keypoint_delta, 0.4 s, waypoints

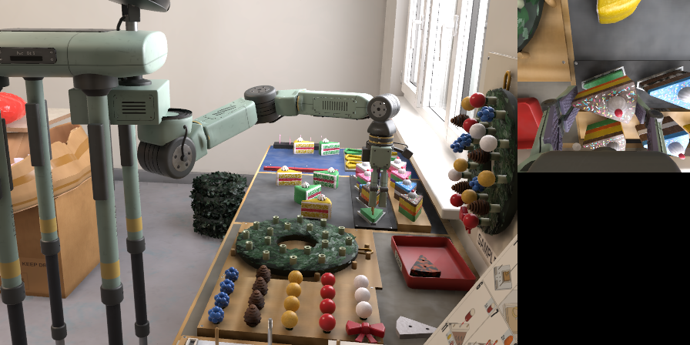R 327 478 1383, -1 100 0, 14 0 99, 83. Base. Camera 553, 0 29 96, 100 -1 0

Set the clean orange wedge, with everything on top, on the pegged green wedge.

R500506500501500507499500495
